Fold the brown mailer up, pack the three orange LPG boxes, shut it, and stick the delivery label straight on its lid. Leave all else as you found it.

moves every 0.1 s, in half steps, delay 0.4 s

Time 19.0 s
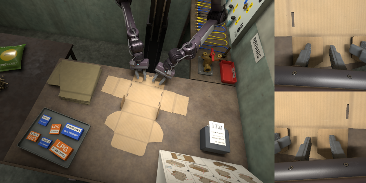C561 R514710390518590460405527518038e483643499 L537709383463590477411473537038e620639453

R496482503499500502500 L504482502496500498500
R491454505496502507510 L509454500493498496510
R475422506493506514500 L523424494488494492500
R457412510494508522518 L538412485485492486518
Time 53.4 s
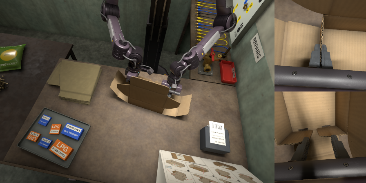C561 R499693364494598482469481407047e468634446 L548704345482585451406500534002e620631429

R490522493495504502500
hold
hold
hold
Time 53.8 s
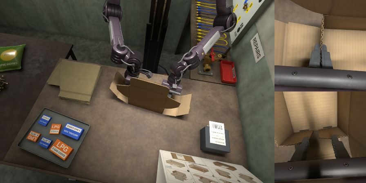C561 R499694363496599487469487406048e471633442 L548704345482585451406500534002e620631429

hold
L496524503511500496500
L496524503521500494500
R492520494 L497526505527500491500
R491518496496500503500 L499526506529502490500
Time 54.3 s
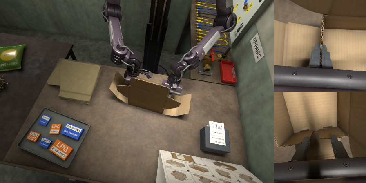C561 R499694362496599487469486406045e470633443 L548704345482585451406500534002e620632429

R493514496497498501500 L500524504527502491500
R494512499499496502500 L500524504523502494500
R496510500499496502500
R497510501
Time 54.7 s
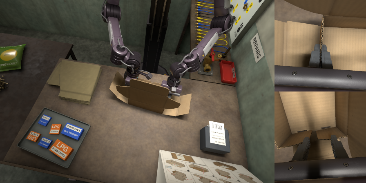C561 R498695360495599485469484406043e469632442 L548704345486592463406499533002e614633426

hold
L500526504
hold
R498508504
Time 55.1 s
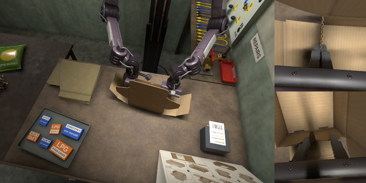C561 R497695359495599484471484406044e468632442 L548704345488594469406499533002e610633425

L498500499500500500500
hold
hold
hold
hold
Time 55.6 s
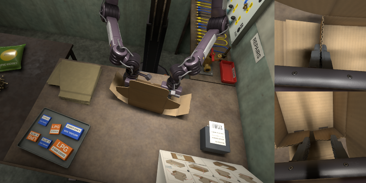C561 R497695359495599485471484406044e468632442 L548704345488594469406499533002e611633425

L499498502500500500500
hold
L499498502
hold
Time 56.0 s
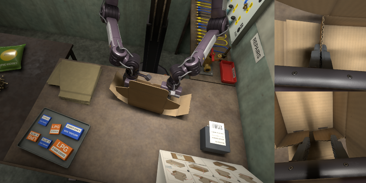C561 R497696359495599485471484406044e468632442 L548704345488594469406499533002e610633425

hold
L499498502497500501514
hold
hold
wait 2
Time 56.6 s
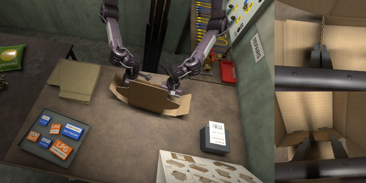C561 R497696359495599484471484406044e467632442 L548704345489594469406499533002e610633425

hold
hold
L501500503500500500500
hold
hold
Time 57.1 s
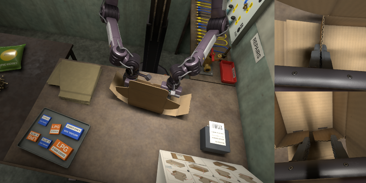C561 R497696359495599484471484406044e467632442 L547704345488594469406499533015e610633425

L500494504505502498500
L502480505507502499500
L503450504
L510416503
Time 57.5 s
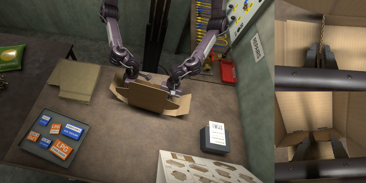C561 R497696359495599484471483406044e467632442 L548704345489595470406499533016e610633425

L535408497496500505504
L576436490488500512500
L610464485484500519506
R502506505 L621480481487502522500
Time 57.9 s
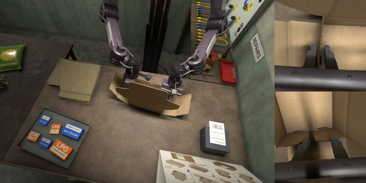C561 R497696359495599484471483406044e467632442 L549693345488595472406498534016e608634425

L619490476493504523500
L612500471503510526494
L582524473508512524492
L529562487508508515500
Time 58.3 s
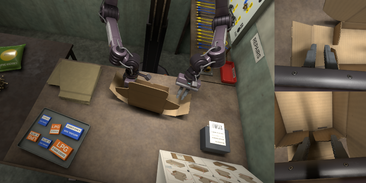C561 R497696359495599484471483406044e467632442 L570683342476590463407490535022e624632434

L490584502505504507500
L476572508504500502500
L480546510
L490520506
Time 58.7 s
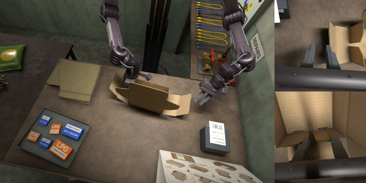C561 R497696359495599484472483406044e467632442 L587692336458586470413472541018e629628431

hold
hold
hold
hold
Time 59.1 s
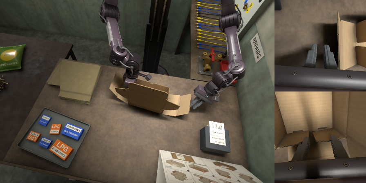C561 R497696359495599484471483406044e467632442 L584701337458586471413471540014e626630431

hold
hold
hold
L496498500
L494498499
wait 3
L471498508500502500526
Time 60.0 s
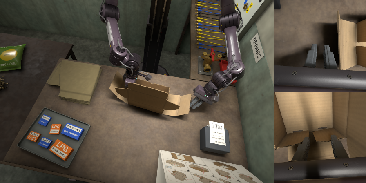C561 R497696359495599484471483406044e467632442 L583701337458586471413471540014e626630431

L447494512501504503540
L451484509504504506540
L465474507506506510540
L462472510507506512536
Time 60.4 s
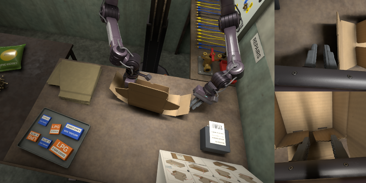C561 R497696359495599484471483406044e467632442 L579701338457586471414471541014e625631431

L448472515509506513500
L435476519508508515500
L427482522506508514500
L426490524505506512500
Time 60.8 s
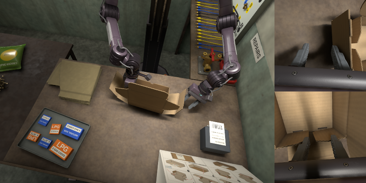C561 R497695359495599484471483406044e467632442 L570696340450583477418462542054e622631429

L429494523507504508500
L426504524508504506500
L427514522509502504497
L448526515504498491500
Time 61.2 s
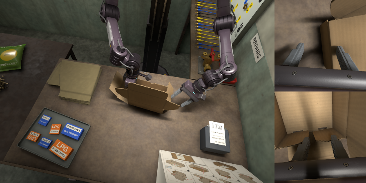C561 R497695359495599484472483406044e467632442 L555693344441579484424452544069e616632427

L479532507498492477489
R498510504496500500500 L496532503491490478500
R500512504490500502492 L504530497486492482489
R499514506492500503500 L509530495485492481500
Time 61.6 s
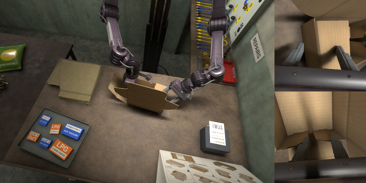C561 R497695359495599484472483406044e467632442 L543696347443581488423452542066e609633425

R501514507495500502500 L509526495484490479494
L507520499486490478500
R499512506 L505510498489490477494
L504506500491490478500
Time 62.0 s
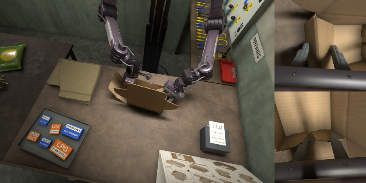C561 R497696359493597478472477407041e464632445 L543703347457587476414469540043e610636430

L504504500490488480494
L504504500488488479500
L509504500491490478477
L513504497495494487500
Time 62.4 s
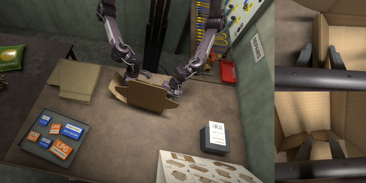C561 R497696359493597476473476407036e463632445 L544705346472590467408485536036e611637433

L513500497
L510498498
L513496497
L511494496499500497497
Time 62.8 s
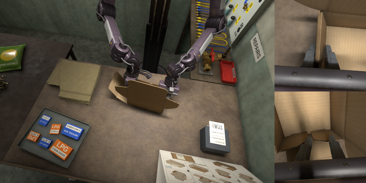C561 R497696359493597476473475407036e463632445 L546706346487591460404499529011e612636432

L507494499
L505492498500500500500
hold
L503494499
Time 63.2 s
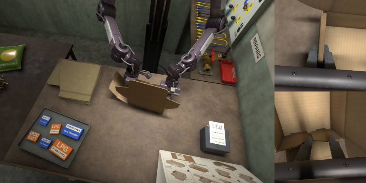C561 R497696359493597476473476407036e463632445 L547706346488591460404500530009e613636432

hold
hold
hold
L501504498
